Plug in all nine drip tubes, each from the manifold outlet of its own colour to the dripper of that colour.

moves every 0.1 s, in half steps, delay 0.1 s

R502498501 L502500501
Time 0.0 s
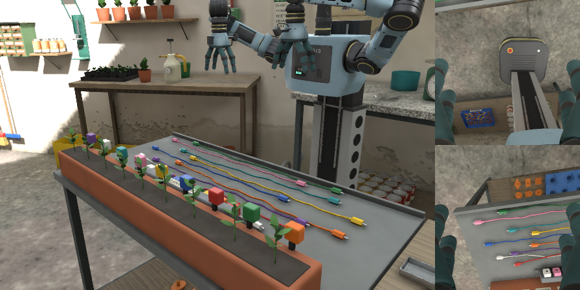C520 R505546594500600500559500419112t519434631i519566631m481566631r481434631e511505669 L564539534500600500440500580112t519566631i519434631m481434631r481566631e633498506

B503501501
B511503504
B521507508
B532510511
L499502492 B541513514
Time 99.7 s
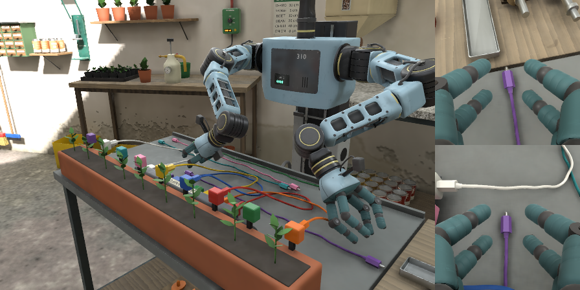C520 R481605503446564555571500570030t519477631i519524631m481524631r481476631e502538543 L576605399542564436416500446030t519523631i519477631m481477631r481523631e622540449

R486544512t500505500i500496500m500496500r500504500 L504542488498478499500t500495500i500505500m500505500r500496500
R490538510t500505500i500496500m500496500r500504500 L503536492498484499500t500495500i500505500m500505500r500496500
R497528508t500505500i500496500m500496500r500504500 L502526497t500495500i500505500m500505500r500496500
R498518506t500505500i500496500m500496500r500504500 L503518500t500495500i500505500m500505500r500496500
Rt500505500i500496500m500496500r500504500 Lt500495500i500505500m500505500r500496500
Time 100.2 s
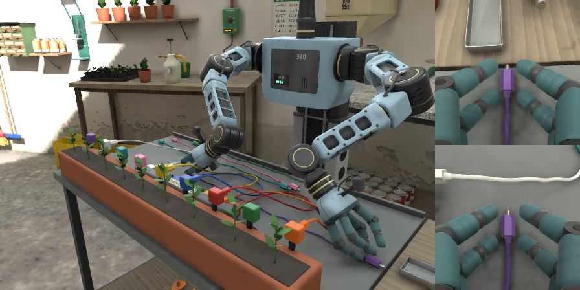C520 R479614505446564554571500571016t519486631i519518631m481518631r481482631e502543543 L577614396551564443425500434014t519514631i519485631m481484631r481517631e613545450

Rt500505500i500496500m500496500r500504500 Lt500495500i500505500m500505500r500496500
Rt500505500i500496500m500496500r500504500 Lt500495500i500505500m500505500r500496500
Rt500505500i500496500m500496500r500504500 Lt500495500i500505500m500505500r500496500
Rt500505500i500496500m500496500r500504500 Lt500495500i500505500m500505500r500496500
Rt500505500i500496500m500496500r500505500 Lt500494500i500505500m500505500r500496500
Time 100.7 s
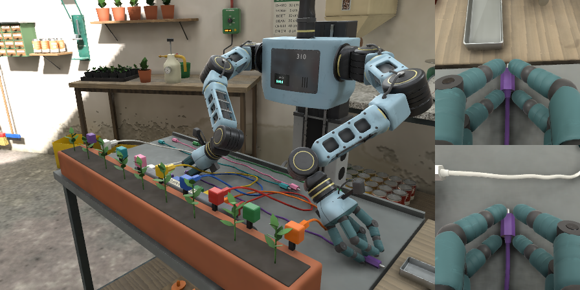C520 R478615505446564554571500571003t519493631i519512631m481512631r481487631e502543543 L577615396551564443425500434000t519507631i519492631m481490631r481512631e613545450

Rt500505500i500496500m500496500r500505500 Lt500494500i500506500m500506500r500495501
Rt500504500i500496500m500496500r500505500 Li500507499m500501499r500501500
Ri500495500m500498500r500505500 Lt500496498i500505498m500504498r500497499
Rm500501500r500501499 Lt500486492i500520489m500519490r500482491
Rt500503499i500493499r500500499 Lt500474483i500537473m500536476r500465477
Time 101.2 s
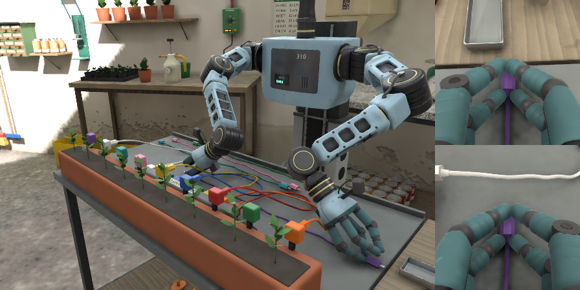C520 R478615505446564554571500571000t519497632i519510632m481510631r481490632e502543543 L577615396551564443425500434000t519504632i519492633m481491632r481510631e613545450

Ri500492499 Lt500465472i500548453m500547456r500454458
Ri500492499 Lt500464469i500549447m500549450r500452452
Ri500491498
Rt500513494i500482491m500486494r500515494
Rt500525484i500465475m500468480r500532480
Rt500535471i500453453m500456461r500544460
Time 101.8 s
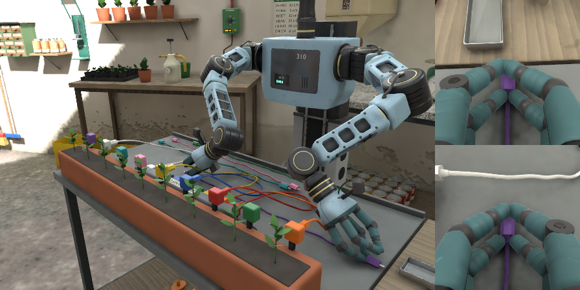C520 R478615505446564554571500571000t519497632i519507633m481508630r481491631e502544543 L577615396551564443425500434000t519501630i519493632m481493631r481509631e613545450

Rt500537467i500451447m500454454r500546454
hold
Rt500535470r500546454
Rt500535470
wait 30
R502478504 L508482510
R507456505 L513462519
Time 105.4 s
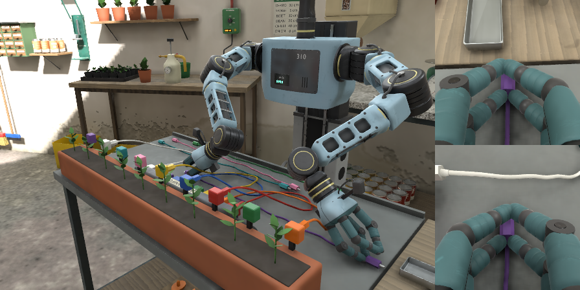C520 R478615505446564554571500571000t519499631i519507633m481507630r481491631e502543543 L577615396551564443425500434000t519501630i519493632m481493631r481509631e614545450

R510436507 L521446529
R514430512500498500500 L526440535
R526438526500496500500 L538444546500502500500
R541450543500492500500 L552454555500506500500
R561464562500488500500 L569464572500510500500
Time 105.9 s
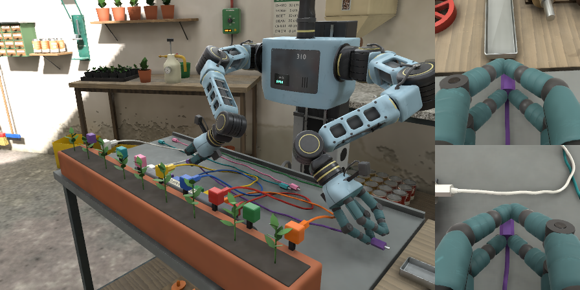C520 R482603507445564553569500572000t519499631i519507633m481507630r481491631e497532546 L582605402550564442424500435000t519501630i519493632m481493631r481509631e626540450

R576472580500486500500e477440526 L583470584500514500500
R588478591501484498500e492436519 L591472593501516498500
R590480595501484498500e506434512 L593474597501516498500
R591482597503484500500e511444508 L593476597501516498500
R586480594501482498500e518448505 L585474591501518498500
